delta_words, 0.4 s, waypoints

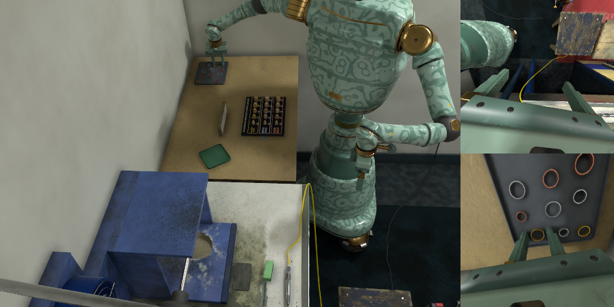R -193 1342 1950, 0 100 0, -100 0 3, 36. L 349 1219 1022, 1 100 0, -31 0 -95, 110. Base. Camera 1358, -7 72 69, 100 10 0

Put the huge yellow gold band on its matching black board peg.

R right 1 down 1 tipaway 0 close 36 L left 1 up 1 tipaway 0 B500500500
